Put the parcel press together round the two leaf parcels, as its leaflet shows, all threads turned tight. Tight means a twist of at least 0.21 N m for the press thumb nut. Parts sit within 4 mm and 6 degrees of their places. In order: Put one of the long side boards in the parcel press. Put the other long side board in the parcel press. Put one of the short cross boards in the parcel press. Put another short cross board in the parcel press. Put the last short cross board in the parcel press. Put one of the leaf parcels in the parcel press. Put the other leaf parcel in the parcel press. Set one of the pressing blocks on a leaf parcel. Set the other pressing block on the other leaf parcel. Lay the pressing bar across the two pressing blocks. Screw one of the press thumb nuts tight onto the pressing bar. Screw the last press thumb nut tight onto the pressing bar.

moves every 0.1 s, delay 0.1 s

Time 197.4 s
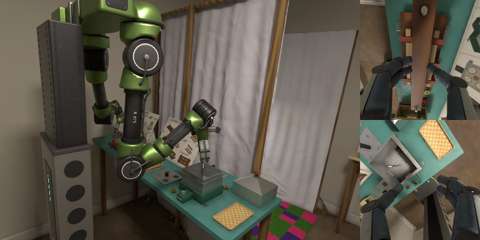C512 R535586474513599509510508401069t500456645i512543647m488542647e462580426 L395624655498600497577504564026t500521645i512478646m488478646e393568559

L499504500
L499505500
hold
hold
Lt500479492m500520492
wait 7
L498502498
L498500498
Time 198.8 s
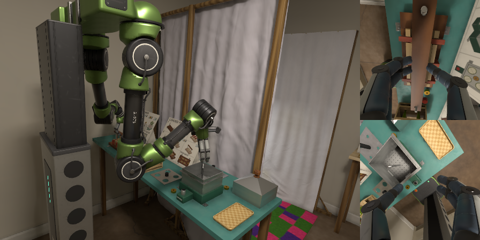C512 R535586474513599509510508401069t500456645i512543647m488542647e462580426 L395624655497600497577504564026t500521645i512478646m488478646e393568559

L498500500
L499501503
L500501502
L501501500
L498501500
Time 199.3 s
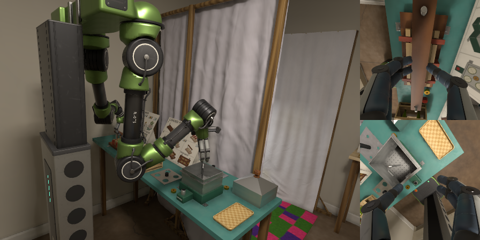C512 R535586474513599509510508401069t500456645i512543647m488542647e462580426 L395624655497600497577504564026t500521645i512478646m488478646e393568560

L496502500
L496504500
L498505500
hold
hold
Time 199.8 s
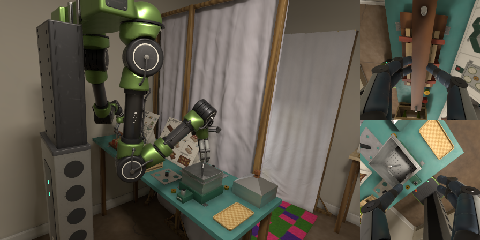C512 R535586474513599509510508401069t500456645i512543647m488542647e462580426 L395624655497600497577504564026t500521645i512478646m488478646e393568560

hold
hold
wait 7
L500502500
L501500500
L498500500
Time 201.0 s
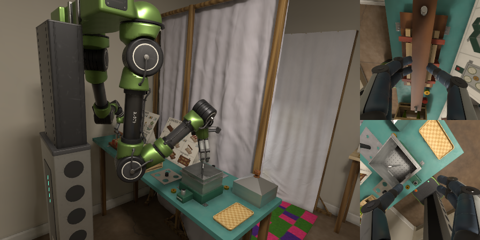C512 R535586474513599509510508401069t500456645i512543647m488542647e462580426 L395624655497600497577504564026t500521645i512478646m488478646e393568559

L495501500
L496501498
L498501498
L499502500
L499502503
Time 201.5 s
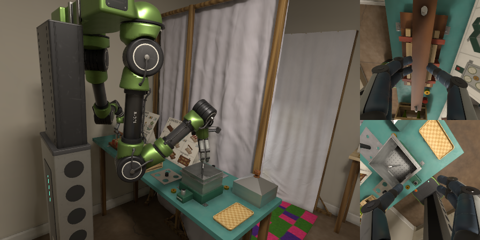C512 R535586474513599509510508401069t500456645i512543647m488542647e462580426 L395624654497600497577504564026t500521645i512478646m488478646e393568559

L499504502
L498505501
L498505500
hold
hold
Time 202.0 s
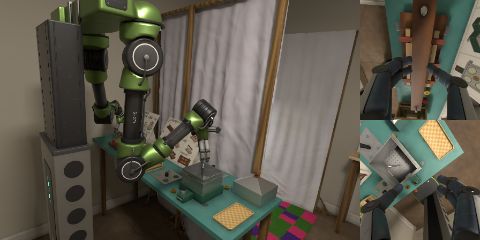C512 R535586474513599509510508401069t500456645i512543647m488542647e462580426 L395624655497600497577504564026t500521645i512478646m488478646e393568560

L498505500
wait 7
L498502499
L498500498
L498500500
L498501503501500499500
L500501502
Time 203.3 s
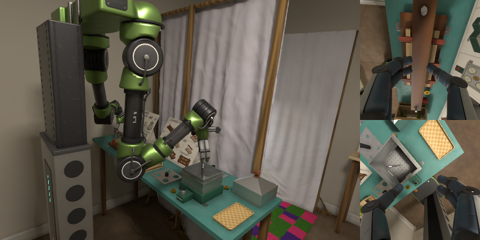C512 R535586474513599509510508401069t500456645i512543647m488542647e462580426 L395624655498600497577504564026t500521645i512478646m488478646e393568559

L501501500
L498501500
L495502500500500500500
L496504500
L498505500
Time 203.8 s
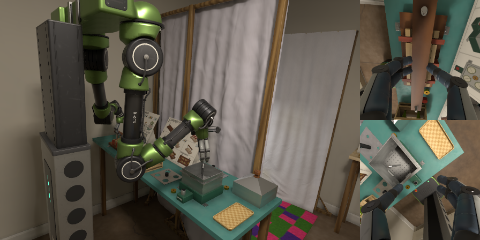C512 R535586474513599509510508401069t500456645i512543647m488542647e462580426 L395624655498600498577503564026t500521645i512478646m488478646e393568559

hold
hold
hold
hold
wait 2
L498505500
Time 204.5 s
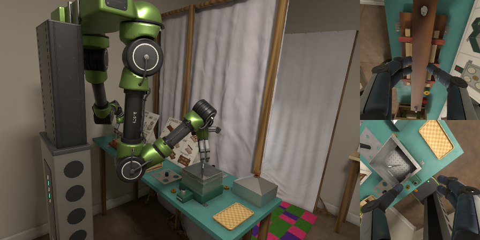C512 R535586474513599509510508401069t500456645i512543647m488542647e462580426 L395624655498600498577503564026t500521645i512478646m488478646e393568559

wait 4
L500502500
L500500500
L498500500
L495501500
L496501499
L498501498
L498501500
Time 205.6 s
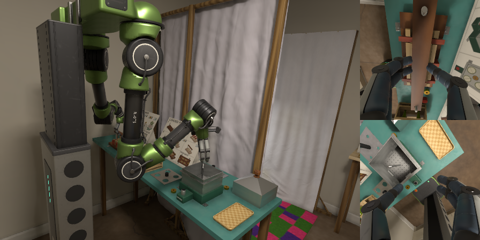C512 R535586474513599509510508401069t500456645i512543647m488542647e462580426 L395624654498600498577503564026t500521645i512478646m488478646e393568559

L499502503
L498503502
L498505501
L498505500
hold
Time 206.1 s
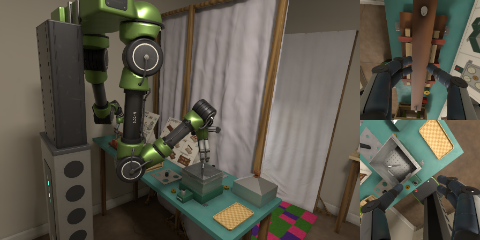C512 R535586474513599509510508401069t500456645i512543647m488542647e462580426 L395624655498600498577503564026t500521645i512478646m488478646e393568559

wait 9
L499502499
L499500499
L500499498
hold
L500500498
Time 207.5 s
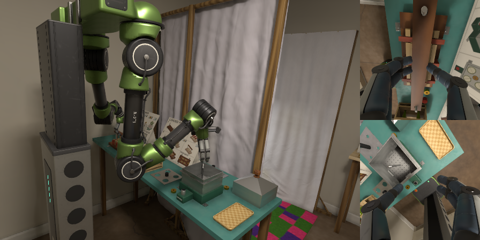C512 R535586474513599509510508401069t500456645i512543647m488542647e462580426 L395624654498600498577503564026t500521645i512478646m488478646e393568559

L500502499
L500503499
L500505499
hold
hold
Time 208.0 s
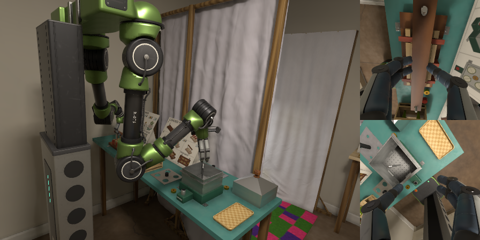C512 R535586474513599509510508401069t500456645i512543647m488542647e462580426 L395624654498600498577503564026t500521645i512478646m488478646e393568559

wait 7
L500501499
L501498499
L501497499
hold
hold
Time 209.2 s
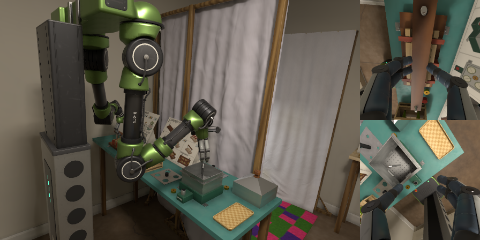C512 R535586474513599509510507401069t500456645i512543647m488542647e462580426 L395624655498600498577503564026t500521645i512478646m488478646e393568559

hold
L500499498
L500500498
L500501499
L500501499
hold
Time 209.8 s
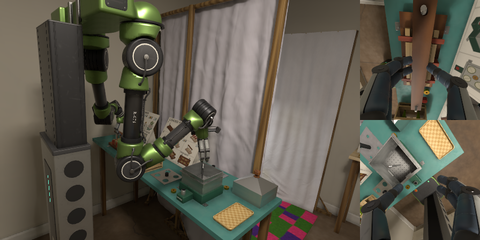C512 R534586474513599509510508401069t500456645i512543647m488542647e462580426 L395624654498600498577503564026t500521645i512478646m488478646e393568559

L501500498
hold
L500500499
hold
L499500500
L499500499
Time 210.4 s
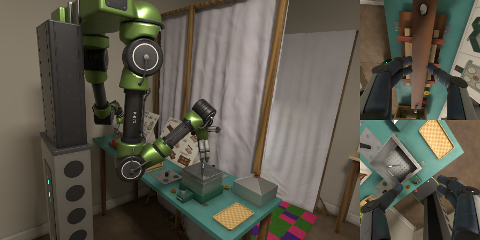C512 R535586474513599509510508401069t500456645i512543647m488542647e462580426 L395624655498600498577503564026t500521645i512478646m488478646e393568559

L499500498
L499501498
hold
L500501499
L500500499
L501500499
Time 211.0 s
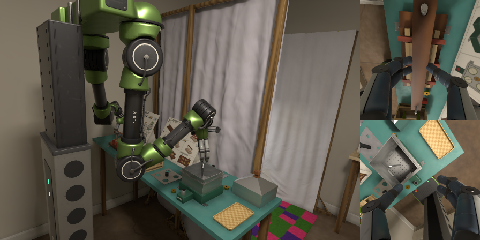C512 R534586474513599509510507401069t500456645i512543647m488542647e462580426 L395625654498600498577503564026t500521645i512478646m488478646e393568559

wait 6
Lt500489496i500510497m500510497
L500499499t500501500i500501500m500501500
L500498499t500502500i500499500m500499500
Lt500502500i500497500m500497500
L500497499t500503500i500496500m500496500
L500495499t500509500i500492500m500492500
L500485498t500517500i500485500m500484500
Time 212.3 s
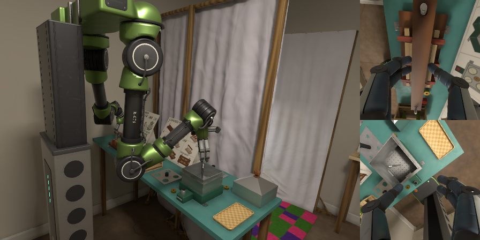C512 R535586474513599509510507401069t500456645i512543647m488542647e462580426 L395625655498600498577503564034t500525645i512474647m488474646e393568559

L503474495t500518500i500484500m500484500
L519465484500502500500
L539463472500504500500m500494500
L557468460500507500500
L567477452500508501500
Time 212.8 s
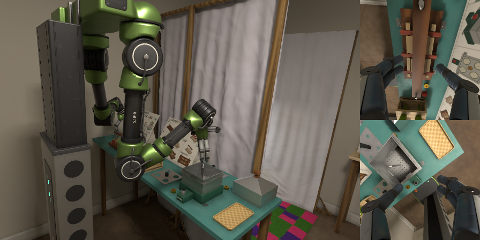C512 R534586474513599509510507401069t500456645i512543647m488542647e462580426 L402614649498600498579503562069t500544645i512458647m488458646e397571553

L571489448500508500500
L572501447500508500500
L566522452500507500500
L557541459500507500500
L540556470
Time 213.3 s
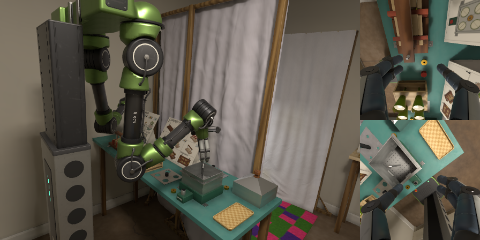C512 R535586474513599509510507401069t500456645i512543647m488542647e462580426 L430614629497600499585503553070t500544645i512457647m488458646e403577536

L525561480
L512554489
L505542495500501499500
L501526498
L500513498
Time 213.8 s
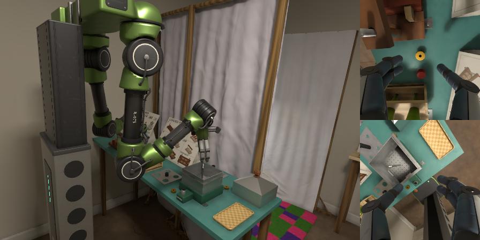C512 R535586474513599509510508401069t500456645i512543647m488542647e462580426 L438635623497600499587504550070t500544645i512457647m488458646e403578531

hold
hold
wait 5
L499500500
hold
hold
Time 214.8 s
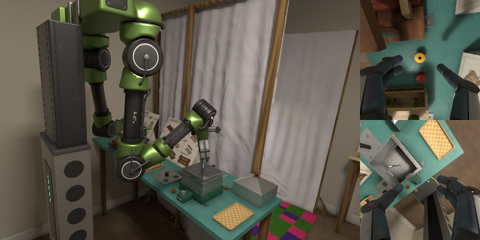C512 R535586474513599509510508401069t500456645i512543647m488542647e462580426 L438637623497600499587503549070t500544645i512457647m488458646e403578531

hold
L499508499t500495500i500504500m500505500
L499517499t500487500i500512500m500512500
L499524498i500512500m500512500
L500527499t500488500i500512500m500512500
L500524499500500500500t500488500i500512500m500512500
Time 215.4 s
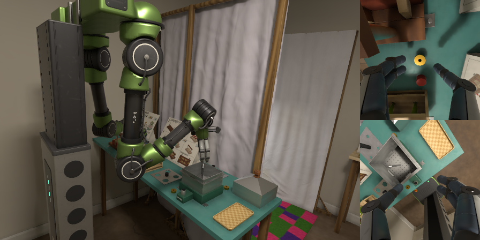C512 R535586474513599509510508401069t500456645i512543647m488542647e462580426 L438643623497600499587503550049t500533645i512467647m488468646e403578531

L500520499t500489500i500512500m500512500
L499512499t500489500i500512500m500512500
Lt500498499i500503499m500502499
Lt500490497i500508498m500507498
Lt500484494i500512496m500512496
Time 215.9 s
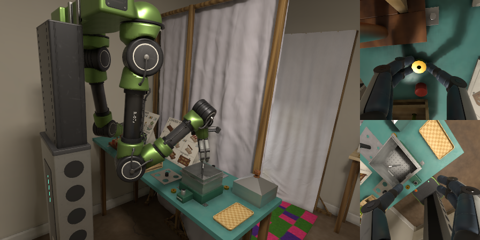C512 R535586474513599509510508401069t500456645i512543647m488542647e462580426 L438649623497600498587503550024t500521645i512480646m488480646e404578532

Lt500480492i500515495m500515495
hold
Lt500482492i500516494m500516494
Lt500482492
L500492499t500481492i500517494
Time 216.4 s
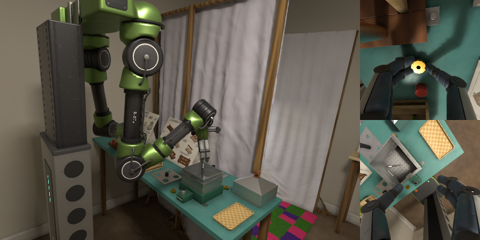C512 R535586474513599509510508401069t500456645i512543647m488542647e462580426 L438649623497600498587503550019t500518644i512481646m488481646e404578532

L500479500m500517494
L500459498
L502439495
L506427485500501500500
L512423473
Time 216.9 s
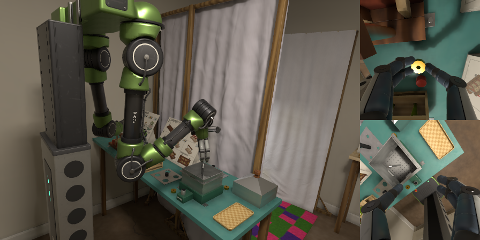C512 R535586474513599509510507401069t500456645i512543647m488542647e462580426 L438636622497600499587503549019t500518644i512482646m488481646e403579530

L519430457500502499500
L527444442500503498500
L530461433500504498500
L531477432500504498500
L527488440500504499500
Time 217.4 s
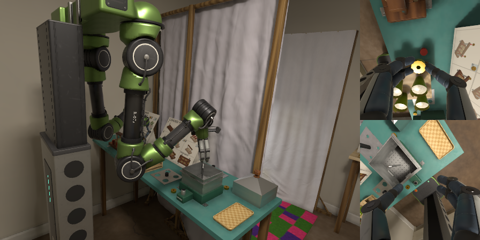C512 R535586474513599509510507401069t500456645i512543647m488542647e462580426 L447612603499600500589501546019t500518644i512482646m488481646e400580516

L522494452500503499500
L515498467
hold
L503500492
L500499497
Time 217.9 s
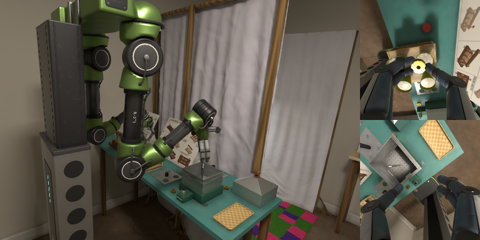C512 R535586474513599509510508401069t500456645i512543647m488542647e462580426 L454611587499600500590500543019t500518644i512482646m488481646e396580508

hold
hold
B500502500
B500508500
B500516500
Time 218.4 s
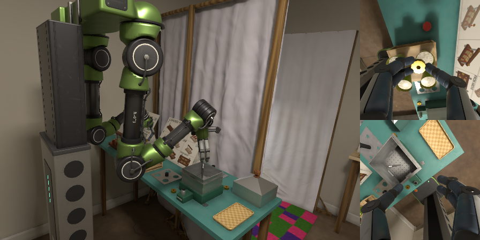C512 R534586475513599509510508401069t500456645i512543647m488542647e461580427 L453610587500600500590500543019t500518644i512482646m488481646e395580509

B500525500
B500533500
B500541500
B500548500
B500553500
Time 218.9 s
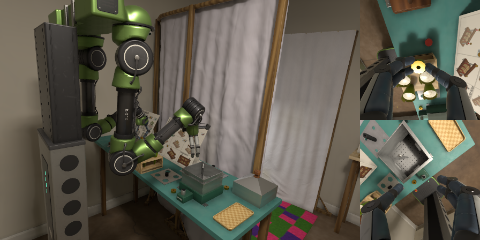C512 R521586490513599509511508401069t500456645i512543647m488542647e449580442 L440610603500600500590500543019t500518644i512482646m488481646e383580524

B500558500
B500562501
B500564501
B500566500
B500567500
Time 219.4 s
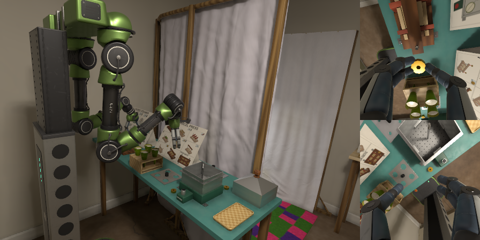C512 R499586516513599509511508401069t500456645i512543647m488542647e426580468 L418610629500600500590500544019t500518644i512482646m488481646e360580550

B500567500
B500565500
B500562500
B500558501
B500553500
